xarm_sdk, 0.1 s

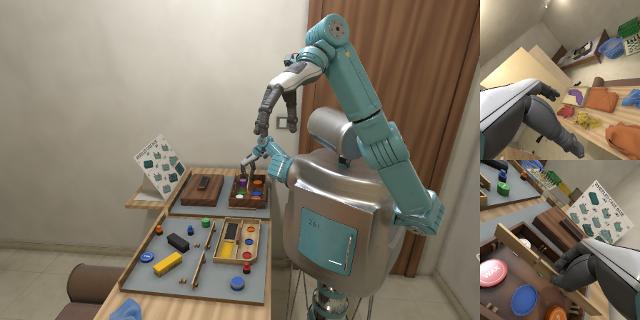R -187 -616 132, -6 7 -100, 59 -81 -9, 0, tips 15 37 124, 24 52 126, 6 53 125. L 448 7 675, 19 0 -98, -98 0 -19, 96, tips 15 12 123, 21 -106 124, 4 -106 125. Base. Camera 919 335 847, -68 -62 -39, -67 74 -1
right.set_servo_cartesian([-186.8, -616.1, 131.5, -174.8, 0.3, 36.0])
right.set_gripper_position(0)
right.move_thumb(15.3, 37.5, 123.8)
right.move_index(23.5, 52.0, 125.6)
right.move_middle(6.2, 52.6, 125.1)
left.set_servo_cartesian([447.5, 7.0, 675.5, -168.8, -0.1, -90.0])
left.set_gripper_position(850)
left.move_thumb(15.2, 12.0, 123.1)
left.move_index(21.2, -105.7, 124.2)
left.move_middle(4.1, -106.2, 125.3)
base.move(0.0, 0.0, 0.0)

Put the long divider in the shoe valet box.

right.set_servo_cartesian([-185.9, -615.8, 128.6, -175.2, -0.1, 36.1])
right.set_gripper_position(4)
right.move_thumb(18.0, 53.5, 117.8)
right.move_index(21.2, 42.6, 121.8)
right.move_middle(5.6, 45.2, 121.6)
left.set_servo_cartesian([447.4, 7.2, 675.6, -168.8, -0.1, -90.0])
base.move(-0.1, 0.0, 0.0)
